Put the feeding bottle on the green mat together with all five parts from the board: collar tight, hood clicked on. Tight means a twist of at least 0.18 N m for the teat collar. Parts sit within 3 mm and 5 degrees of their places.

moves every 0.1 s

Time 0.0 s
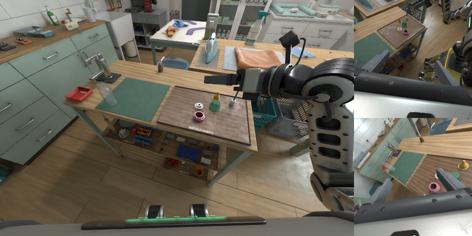C551 R532553330442544569582534546110e599583261 L431525282574560531532508406110e374550225

hold
B500500503
B500500510
B500500519
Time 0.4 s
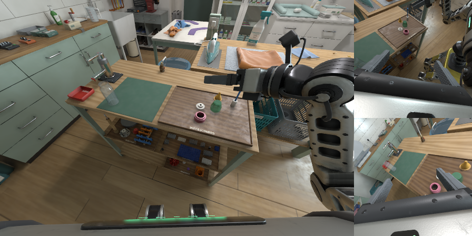C551 R532553330442544569582534547110e599583260 L431525282574560531532508406110e374550226

B500500528
R499500500 B500500538
B500500546
L499500499 B500500554
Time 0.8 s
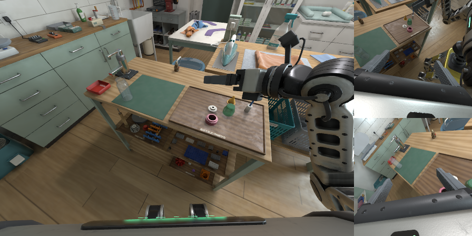C551 R532553330442544569582534547110e600583259 L431525282574560531532508406110e374550228

B500500560
B500500566
R499500500 B500500571
B500500575
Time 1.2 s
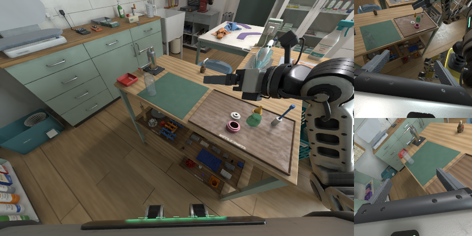C551 R531553330442544569582534547110e600583258 L431525282574560531532508406110e374550229

B500500577
B500500579
B500500579
B500500578
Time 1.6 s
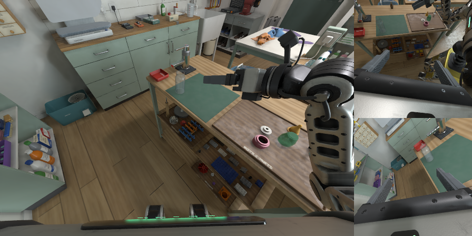C551 R531553330442544569582534546110e600583258 L431525282574559531532508406110e374550229

B500500576
B500500573
B500500568
B500500563
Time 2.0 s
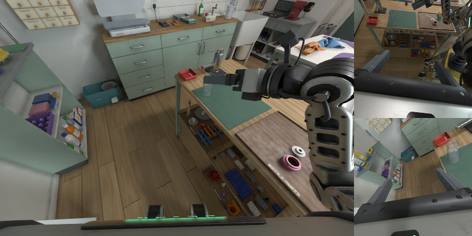C551 R531553330443544569582534546110e600583259 L431525282574559531532509406110e374550228

B500500557
R501500500 B500500549
B500500541
R501500500 B500500533
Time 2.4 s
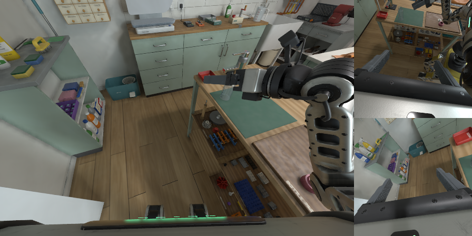C551 R532553330442544569582534546110e599583260 L431525282574559531532509406110e374550227

B500500524
B500500514
R501500500 L501500501 B501500505
B507500501
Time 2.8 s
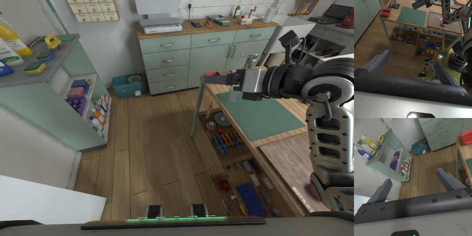C551 R532553330443544569582534546110e599583261 L431525282574559531532509406110e374550225

B518500500
B531500500
B541500500
B550500500
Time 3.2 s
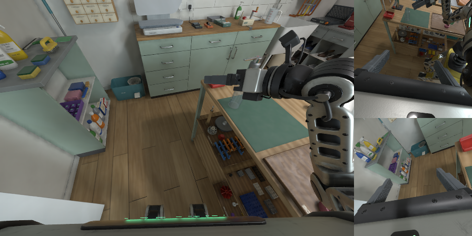C551 R532553330443544569582534546110e599583258 L431525282574560531532509406110e374550223

B557500499
B561500499
B563500500
B563500500
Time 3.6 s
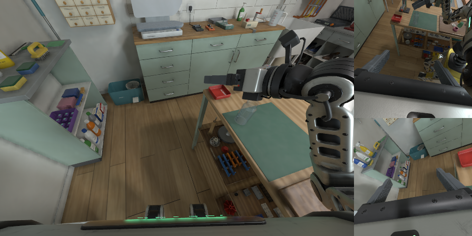C551 R532553330442544569582534546110e599583257 L431525282574560531532508406110e374550222

B560500500
B555500500
B548500500
B539500500
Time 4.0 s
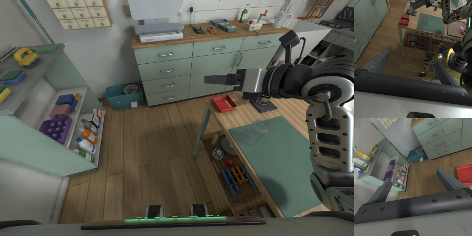C551 R532553330442544569582534546110e599583258 L431525282574560531532508406110e374550223

B528500500
B516500500
B505500498
B500500493
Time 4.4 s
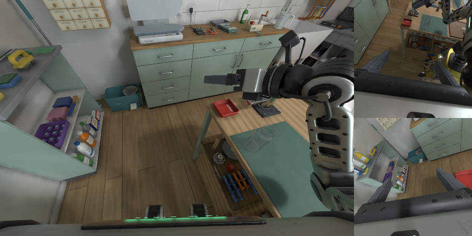C551 R532553330442544569582534547110e599583261 L431525282574560531532508406110e374550225

B499500485
B500500476
R501500500 B500500466
B501500457
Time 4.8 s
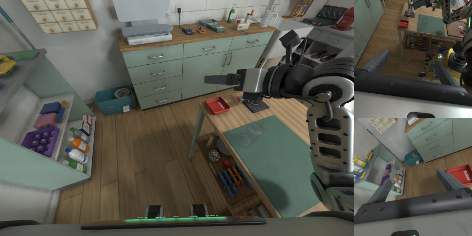C551 R532553330442544569582534546110e598583262 L431525282574560531532508406110e374550223

L501500500 B501500450
B500500443
R501501500 B500500437
B500500431
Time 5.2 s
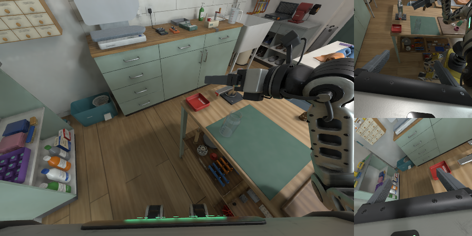C551 R532553330442544569582534547110e598583263 L431525282574560531532508406110e373550222

L500500501 B500500427
B500500424
B500500422
B500500421
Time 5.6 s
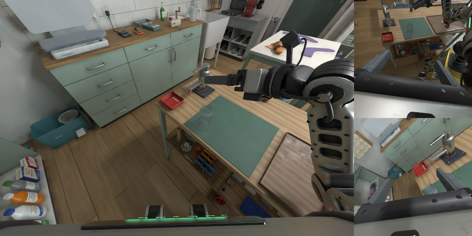C551 R532553330442544569582534547110e598583263 L431525282574560531532508406110e373550222

B500500421
B500500423
B500500426
B500500430
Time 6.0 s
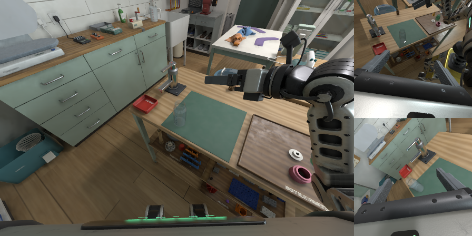C551 R532553330442544569582534547110e598583263 L431525282574560531532508406110e373550222

B500500434
B500500440
B500500447
B500500454
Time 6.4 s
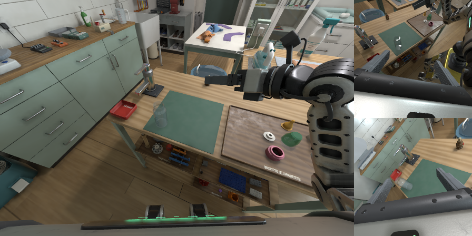C551 R532553330442544569582534547110e599583262 L431525282574560531532508406110e373550223

B500500462
R499500500 B500500471
B500500480
L499500499 B500500490
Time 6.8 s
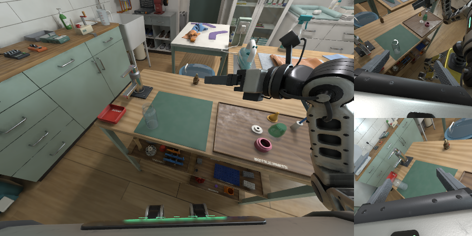C551 R532553330442544569582534547110e599583261 L431525282574560531532508406110e373550225

R499500500
hold
hold
hold
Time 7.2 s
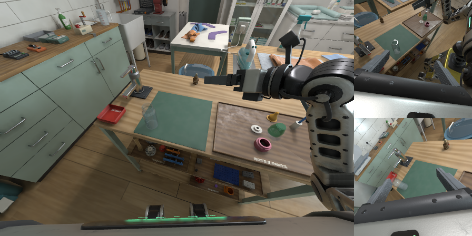C551 R532553330442544569582534546110e599583260 L431525282574560531532508406110e374550225

R508506499497503499460 L503508505501500498500
R516513498494506497460 L507518510501499496500
R524520498492509495460 L511528516501498494500
R530524497490511494482 L513536521502497492500
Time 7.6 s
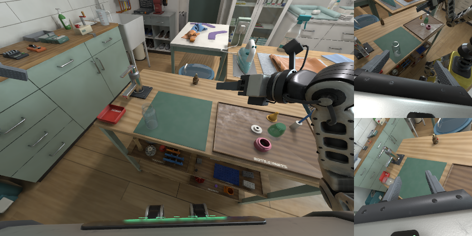C551 R540560329453553570588533534052e602582257 L434534287578554533535508407110e376556223

R532525496489511494500 L515540523503496491500
R532525496489511493500 L516541524503495491500e517526484
R533526496489512493500 L517541525503494492500e516521485
R533526496488512494500 L517541526503494492500e516520488
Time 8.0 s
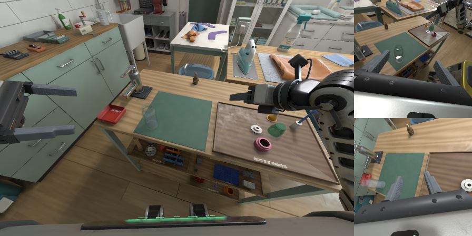C551 R555571328471569566595528513052e607580251 L442552298581541541542507410110e383568217

R532526495488512494500 L517541525503493492500e517520491
R532526495489512493500 L517542525502492493500
R533525494489512493500 L518542525502492493500
R533525494488512493500 L518541526502491494500
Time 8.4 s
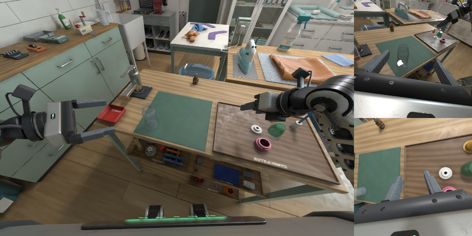C551 R569582325490582557598519491052e610578246 L450571309580530551553504415110e391577214

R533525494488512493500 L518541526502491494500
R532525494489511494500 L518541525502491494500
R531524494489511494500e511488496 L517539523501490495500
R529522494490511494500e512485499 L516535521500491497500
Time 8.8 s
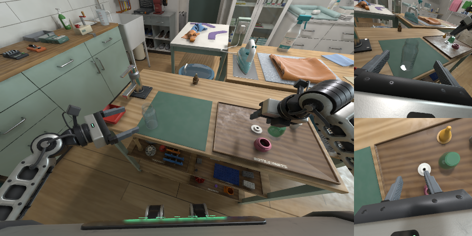C551 R583593323507590542596506471052e614574244 L458588320575522563564501423110e401587216

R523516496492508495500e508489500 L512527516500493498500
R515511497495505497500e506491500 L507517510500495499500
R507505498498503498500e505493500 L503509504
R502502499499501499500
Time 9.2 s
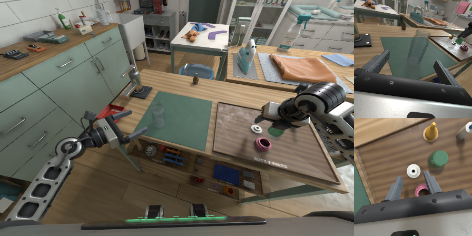C551 R589597321514592536593500464052e617570244 L461594324571521567568500427110e408591217

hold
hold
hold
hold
